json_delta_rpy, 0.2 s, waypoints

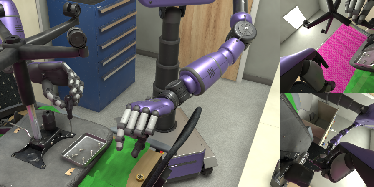R 534 -661 906, 96 20 -21, -19 98 6, 26, tips 25 56 218, 37 107 219, 7 109 219, -21 102 213, -48 106 191. L 811 -474 846, 55 -51 -66, -27 64 -72, 45, tips 27 -33 218, 27 -132 220, 11 -76 130, -17 -71 116, -37 -68 104. Camera 1647 -705 1605, -81 26 -52, 29 96 2

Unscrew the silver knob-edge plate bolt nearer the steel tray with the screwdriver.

{"right": {"position": {"x": -0.5, "y": -0.9, "z": -3.1}, "rotation": {"roll": -0.7, "pitch": 0.0, "yaw": -0.8}, "grip": 0.07, "thumb": {"thumb_x": 4.0, "thumb_y": 28.0, "thumb_z": -9.0}, "index": {"index_x": -1.1, "index_y": -16.6, "index_z": -5.4}, "middle": {"middle_x": 0.8, "middle_y": -10.2, "middle_z": -3.6}}, "left": {"position": {"x": 0.2, "y": -0.1, "z": -0.5}, "thumb": {"thumb_x": 0.0, "thumb_y": 0.1, "thumb_z": 0.0}, "index": {"index_x": -0.2, "index_y": 0.5, "index_z": 0.0}, "middle": {"middle_x": 0.0, "middle_y": -0.1, "middle_z": -0.4}, "ring": {"ring_x": -0.2, "ring_y": -0.7, "ring_z": -0.4}, "little": {"little_x": 0.3, "little_y": -0.5, "little_z": -0.4}}}
